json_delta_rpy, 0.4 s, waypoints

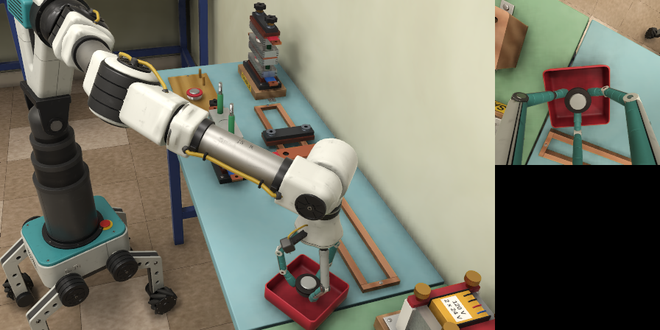R 197 -868 37, 0 1 -100, 41 91 0, 41, tips 0 -26 199, 24 13 199, -23 13 199. Camera -305 -1292 828, 49 62 -61, 80 -60 4

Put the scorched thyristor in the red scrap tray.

{"arm": {"position": {"x": 0.2, "y": 0.3, "z": -19.1}, "rotation": {"roll": -0.4, "pitch": 0.1, "yaw": -0.8}, "grip": 0.16, "thumb": {"thumb_x": 0.0, "thumb_y": -1.2, "thumb_z": 0.1}, "index": {"index_x": 1.1, "index_y": 0.0, "index_z": 0.0}, "middle": {"middle_x": -1.1, "middle_y": 0.0, "middle_z": 0.0}}}
